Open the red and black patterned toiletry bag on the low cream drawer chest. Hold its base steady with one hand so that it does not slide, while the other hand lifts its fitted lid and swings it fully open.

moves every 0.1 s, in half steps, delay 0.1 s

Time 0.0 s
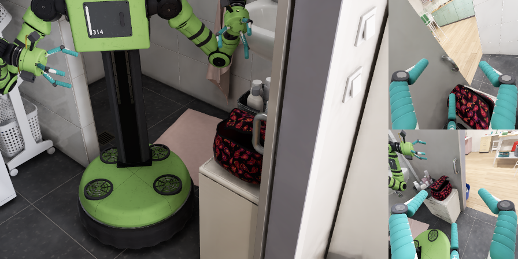C537 R400662535596525485495462408102e320697586 L527656559499532405400499501102e518703638

hold
R500504500 L500504500
R500516500e500516500 L500516500e500516500
R500532500e500534500 L500532500e500532500
R500550500e499548502 L500550500e497550501
R500562500e500556506 L500562500e490560503
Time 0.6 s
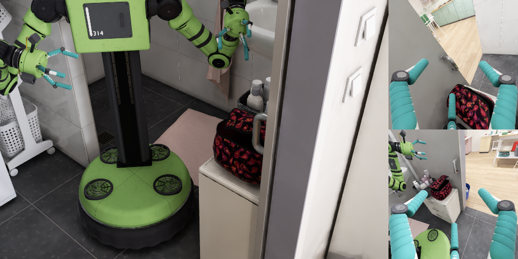C537 R400665535596525484495462408102e320699586 L527659559499532405400500501102e517705638

R500564500e500558506 L500564500e490562503
R500558500e501556503 L500560500e496558500
R500554500e500554500 L500556500e500554500
R500554500e500554500 L500554500e500554500
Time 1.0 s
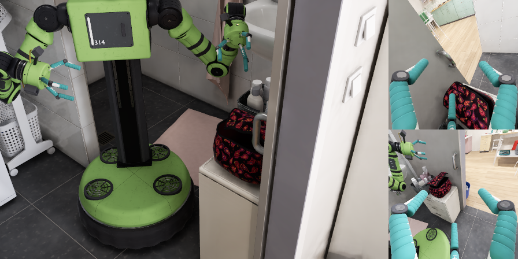C537 R400676535596525485495461408102e320711587 L527670559499532405400500501102e516717639

R500552500e500554500 L500552500e502552501
R500552500e501552498 L500550500e503552499
R500550500e501552498 L500548500e504550500
R500542500e498548493 L500542500e510544497
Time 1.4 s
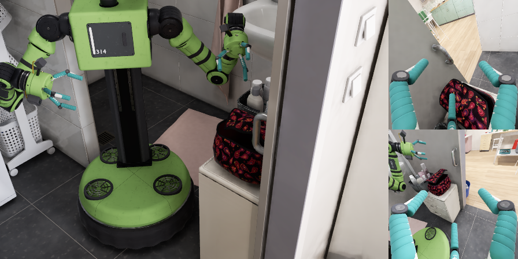C537 R400685535596525484495461408102e320720587 L527679559499532405400499501102e516726639

R500528500e499534491 L500528500e512532496
hold
hold
hold
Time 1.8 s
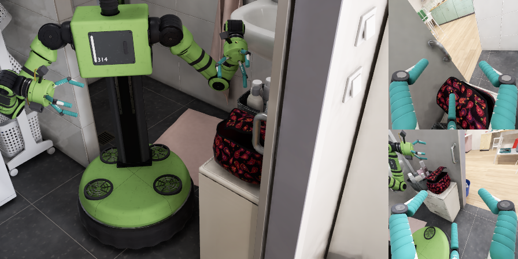C537 R400690535596525485495462408102e320725586 L527684559499532405400499501102e518730638

R504504501 L501502498
R522512504503500503500 L503506492508496496500
R546524508504500506500 L506512485518492492500
R571536515508502507500 L508518477530486488500
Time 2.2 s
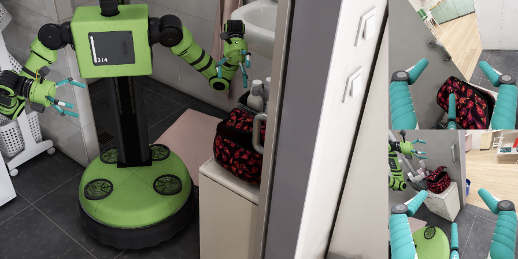C537 R403691535595527485496463407102e321725585 L528684558501535407400501500102e520728638

R589546520509502510495 L510522472535484485486
R598552523511502510500 L511524470539482482500
R602552525511500510494 L511526470539480480469
R603554527512500509500e565526479 L509528469539480480500
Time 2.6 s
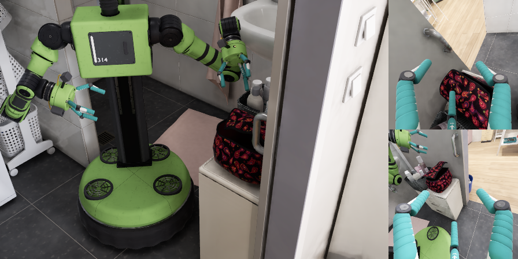C537 R419700539593533486497468405094e327728582 L529688553514554417401512491072e531716637

R603552527512500509496e573526482 L507532470539480480481
R602552529514500509500e576526485 L505534470539478480500
R602552529514500509497e577524488 L504536472539478480475
R602552531514500509500e578522490 L501540473537478480500
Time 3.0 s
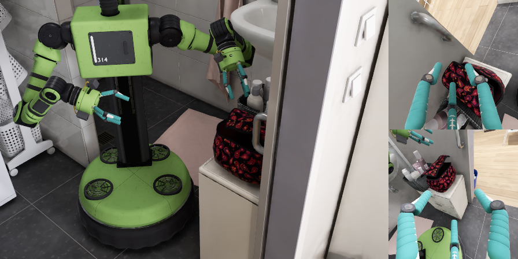C537 R435707543592538489499474403089e337731579 L530693548529568432404525484050e539702635

R601552533512500509500e580522496 L499542474537478480474
R600550535512500509500 L496546475535476479500
R600550535510500508500 L496548475535476479475
R600550535509500510500 L494550475535476479500e464308395
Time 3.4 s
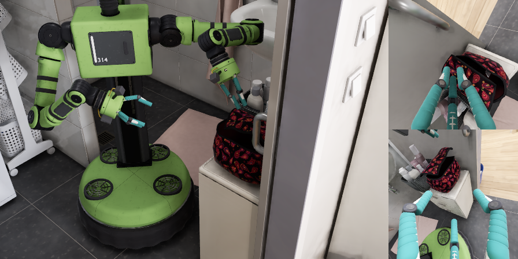C537 R454717549590544492500482402087e354735578 L530702543548576456412543478006e545665623

R602550535509500510497 L491552473535476479500
R601550537508502512497 L485556471535476479500
R601550537508502512500 L482560468535478479500
R599548537506502513500 L479562469535478479500
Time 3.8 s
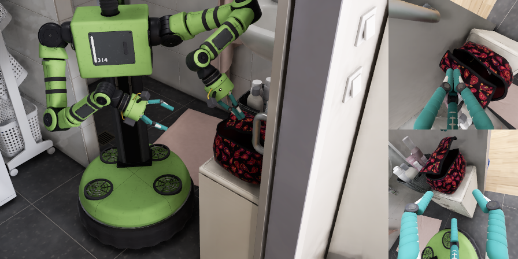C537 R471725555587549494501487401084e368736579 L529711539563575481423559476002e534642600

R599548537506502513500 L478562468534478478500
R594546535504504512500e583496522 L478560468531480479500
R586542532505504510500e571488511 L479554471528482481500
R569534526503504510500e552482498 L483544477523486485500
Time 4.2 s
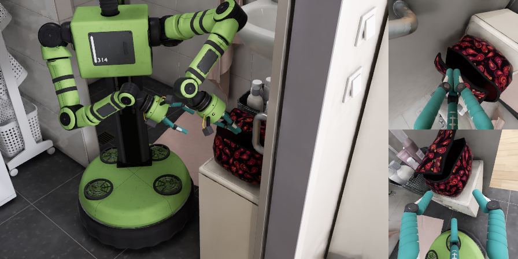C537 R486732560583555494500490401084e379736581 L526720534572569501433571479002e522641582

R553526519502502507500e537482492 L487534483517490487500
R530516511 L491520490
L495510496
hold
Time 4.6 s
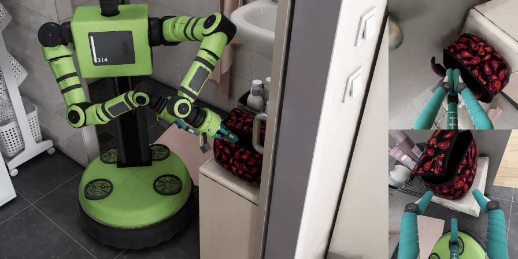C537 R494736563581558494499491400084e386733581 L524726531576563512439577483002e512647570

L500500500
hold
hold
Re495492485 L500500500500498500500
Re484480462
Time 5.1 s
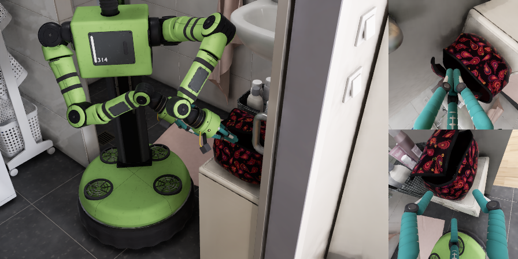C537 R494736563581558494499491400084e386733580 L524726531576563512439577483002e512647570

Re477464440
Re474454431
Re475446429
Re479442430
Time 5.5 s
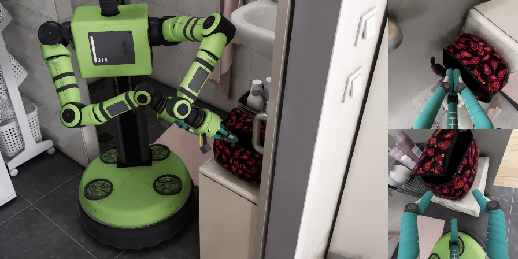C537 R495736563581558494499491400084e382726570 L524726531576563513439577482002e512647569

Re484436434
R510506497502500501486e497436444 L506502500
R532516495e521450467 L516506502
R554528492e543470492 L530514505
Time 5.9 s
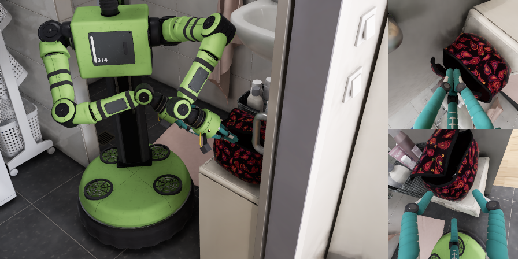C537 R495737563581558494499491400079e380718562 L524726531576563513439577482002e512647570

R568534495 L544524508
R566538494 L556530510
R555536497 L560534509
R539534497 L560532509500498500500
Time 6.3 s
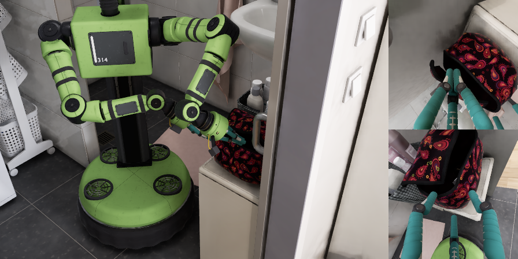C537 R507743562581558495499492400070e391714563 L533731532576563513439577482002e516650572

R524528498500498500500 L552530509
R513526499 L544526508
R504530500 L536522507
R503532499 L526518503
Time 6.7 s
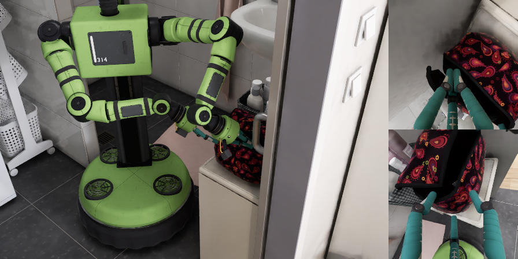C537 R510745562582557496500493400073e394715564 L540735534576563513439577482002e519652573

L518514502
R501526498 L513510500502500501500
L504504500
R500518500
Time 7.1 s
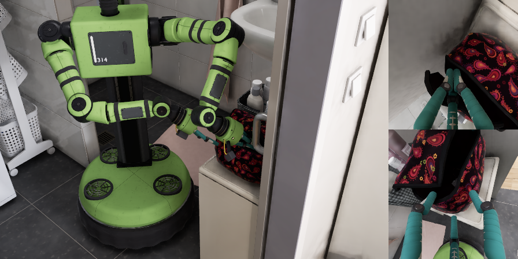C537 R510747562583556496500493400073e393715565 L543736534576563514439577482002e520653574

R500518500495500507496
R500516500
hold
hold
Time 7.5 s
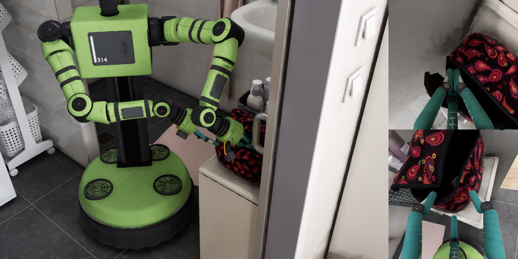C537 R510747562582557495499492400072e394716565 L542736534576563514439577482002e520653574

hold
L503502499
R502514501499498504496 L503502497
R502514501499498504508
hold
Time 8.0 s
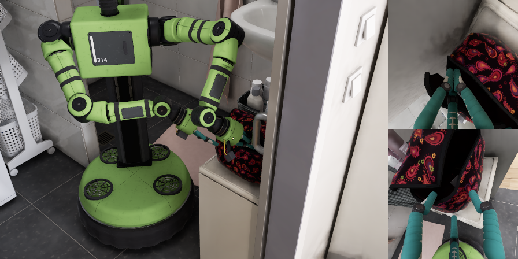C537 R510747562582557495499492400071e394715565 L543736534576563514439577482002e520653574

hold
hold
hold
hold
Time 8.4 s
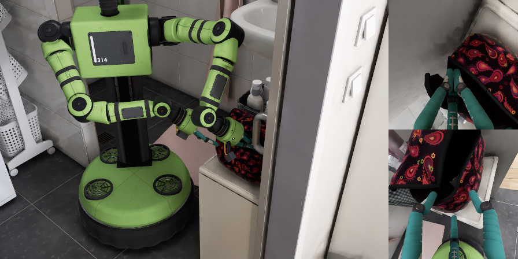C537 R510748561582557495499492400071e394715565 L543736534576563514439577482002e520653574

L508508503
R499508502 L512514507
L517522511
R501506503 L517524511
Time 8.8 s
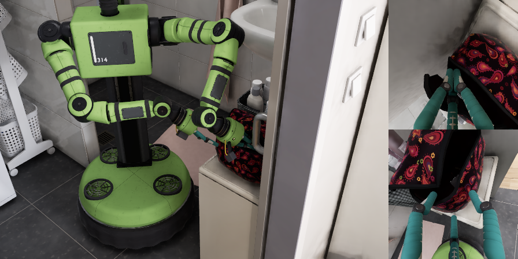C537 R510748561582558495499492400071e394715565 L543737534576563514439577482002e520654574

R501504503 L510522508
L503516503e494502493
R501504503499500502490 L496510499e487496489
L490504492e480492484
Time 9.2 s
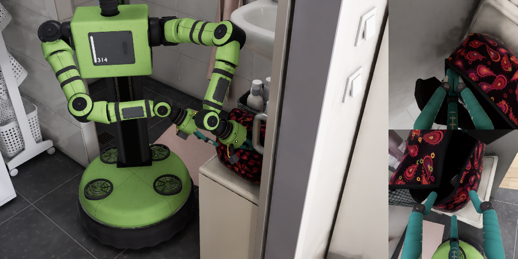C537 R510748561581558495499492400071e394715565 L545741536576563514439577482002e520655573

R499504502500498500514 L485502488e478492484
L480502484e476492483
R500504500498498499497 L481502487e478494484
R501500498500500500500 L506502502500500500500e507502505
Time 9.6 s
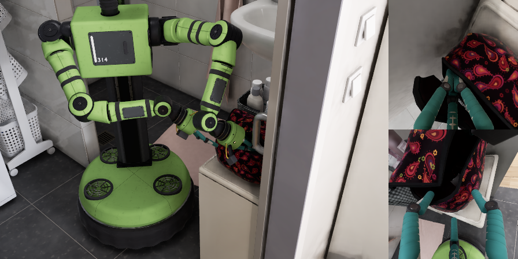C537 R510748562581558495499492400085e394715565 L543740535577562514440578482002e516653570

hold
hold
hold
hold
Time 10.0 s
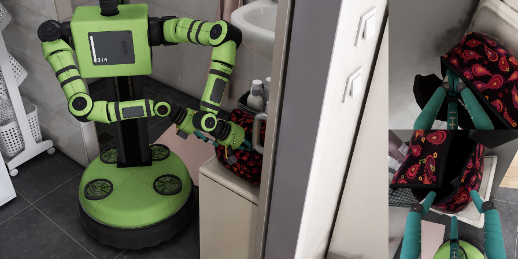C537 R510747561581558495498493400075e394715565 L544741535577563514440578482002e518654572

R499506504497498501493 L490502492e488498491
R499506504496496500504 L481504487499500502500e476494483
L480504486
hold
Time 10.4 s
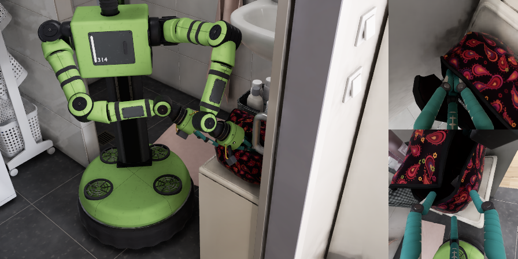C537 R510747561581558494497493400074e394715565 L543741534577563514440578482002e516653570

hold
hold
hold
R504502508
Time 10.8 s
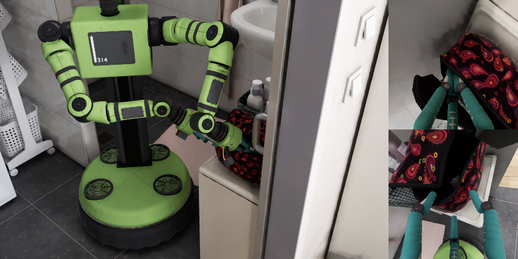C537 R510748561581558494498493400072e394715565 L541741534577563514440578482002e515653570

hold
hold
hold
R504502506498496499514
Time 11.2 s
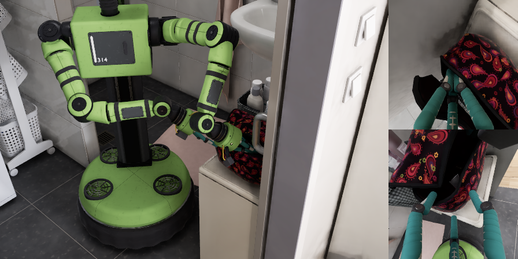C537 R510748561581558494498493400072e394715565 L541741534576563514439578482002e515653569

R508504507497496501512
R511506506
R511508504499498504505
R513512505500498506500
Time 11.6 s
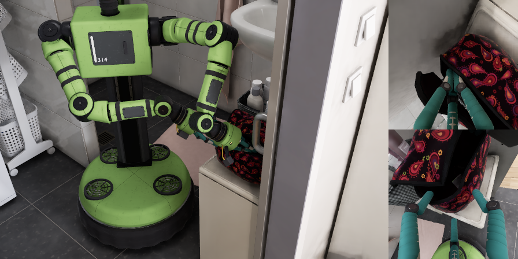C537 R511748562581559495500492400084e395715565 L541740534577562514440578482002e514653569

R514514507
Re514486497 L501508496
R504508506499500504500e509478488
R503508503499500504505e507468481
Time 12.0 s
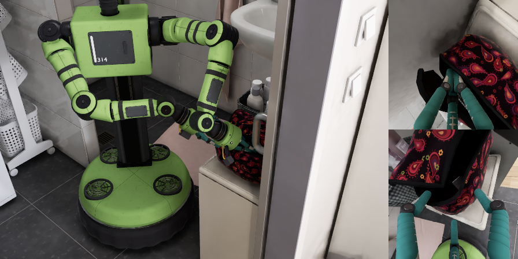C537 R513749563580560495500493400091e397714566 L541740534577563514440578482002e515653570

R504510506e509474488
R507508509499498504500e510484495
hold
R505510508
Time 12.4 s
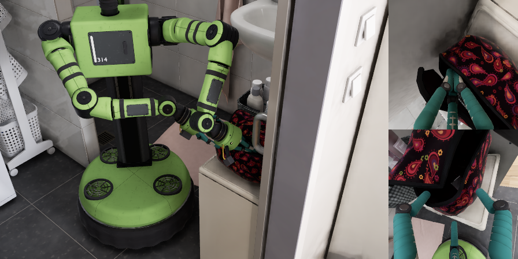C537 R513749562579561495499492400096e399709564 L541740534577563514440578482002e515653570

hold
hold
hold
hold
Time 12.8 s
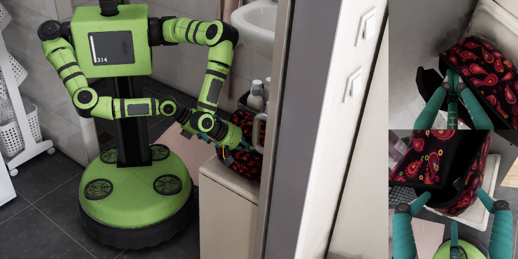C537 R514749562579561495499493400096e399709564 L542740534577562514440578482002e515653570

Re507484494
Re509468486
R502510507
hold
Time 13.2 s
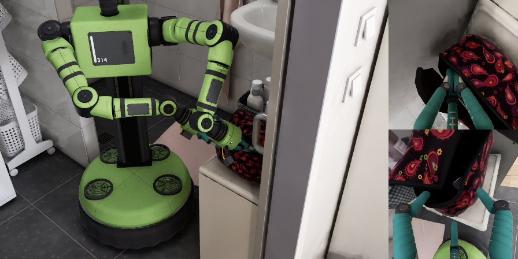C537 R514749562579561495499493400096e399706562 L541740534577563514440578482002e515653570

hold
hold
R503502499500500500500 L503502499500500500500
hold
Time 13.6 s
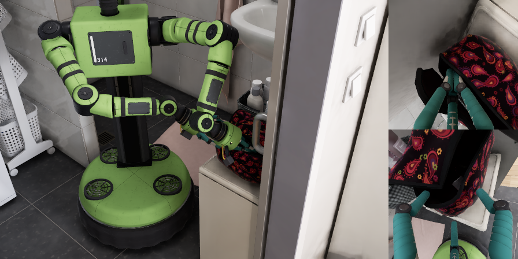C537 R514750563579561495499493400096e399706562 L541740534577563514440578482002e515653570

hold
hold
hold
R496498500501502503500 L499500502
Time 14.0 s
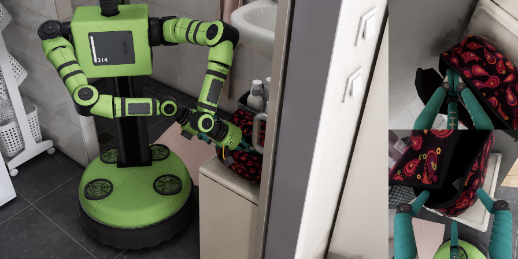C537 R514750562579561495499493400096e400706562 L542740534577563514440578482002e515653570

R490498503504504501500 L498496506e512502509
R489498507506506502500 L498494510e519504513
R490500509508508503500 L498494510e520504516
R494502511508508503500 L495494507e510502508
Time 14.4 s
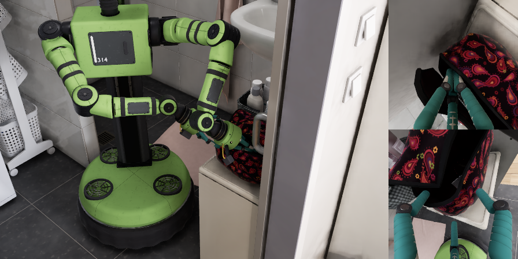C537 R513749563579562494497495400096e399706562 L541740534577563514440578482002e516653571

Le505502504
R499504504 L496498499
hold
hold
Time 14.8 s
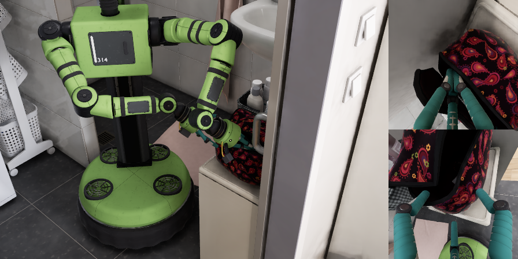C537 R512749564578563494493498400096e398707562 L541739535577563514440578482002e518653572

R500500500 L500500500
hold
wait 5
R500504500
R500508500
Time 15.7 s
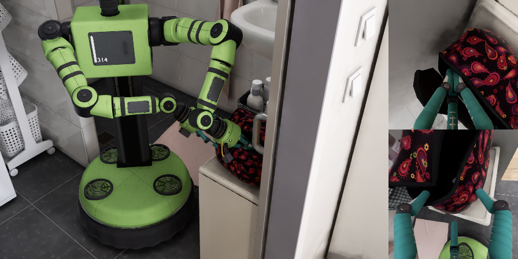C537 R512749564578563494493498400096e398707562 L541739535577563514440578482002e518653572

R500510500
hold
hold
hold
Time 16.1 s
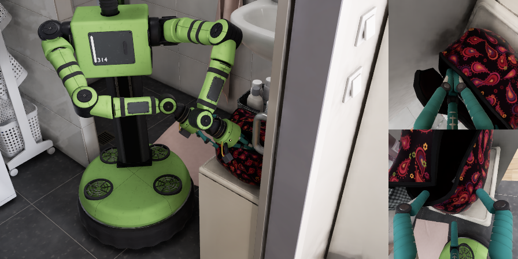C537 R512750564578562494493499400096e398708562 L541739535577563514440578482002e518653572

hold
hold
hold
hold
hold
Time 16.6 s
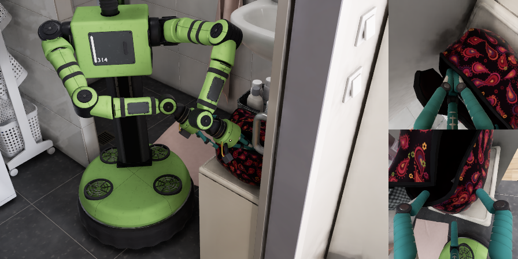C537 R512750564578562494493499400096e398708562 L541739535577563514440578482002e518653572

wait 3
L500498500500502500500
R500502500 L500488500499512502500
R500504500 L501472503499522502500
L502454505499520502500
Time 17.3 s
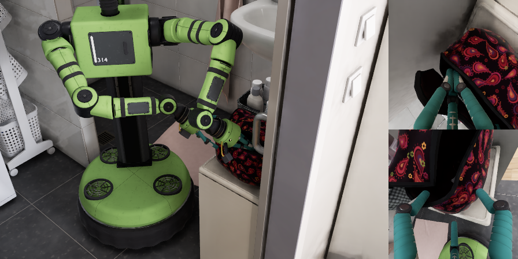C537 R512751564578563494493498400096e398708562 L541738535577563513439578483002e518652572

L507440509500514500500
L514426514500508500500
L522418521503508499500
L534416530503508499500
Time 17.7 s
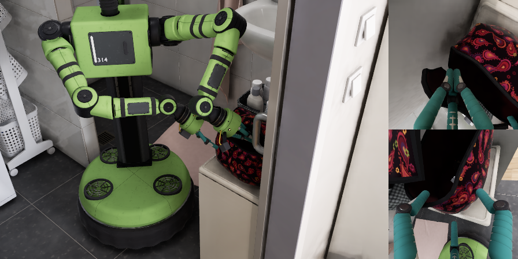C537 R512751564578562494493499400096e398708563 L542727537577564504437577489002e523643582

L544418537503506497500
L552428545504504500500
L558436551506500500500
L564450558508494501500
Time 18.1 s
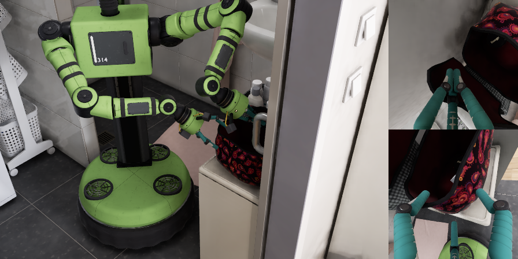C537 R512751564578563494493499400096e398708563 L548715542577563502437577493002e528638593

L570460560510490502500e533504572
L573472563512484502500e528512562
L576484564514480503500
L576498564514476503500
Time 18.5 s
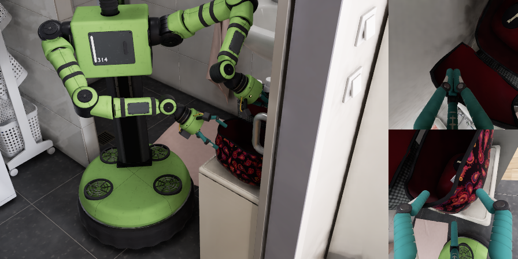C537 R512751564578563494493498400096e398708563 L561707553576564510436577494002e535639608

L575512564511476504500
L568522559509480503500
L560528552507484505500
L547528541
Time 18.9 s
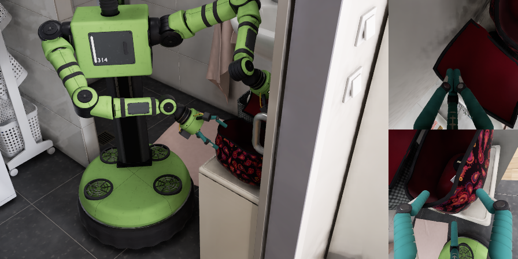C537 R512751564578563494493498400096e398708563 L574709563572565524435575491002e538642613

L536526530504494501500
L524522522
L516518514
L510512508
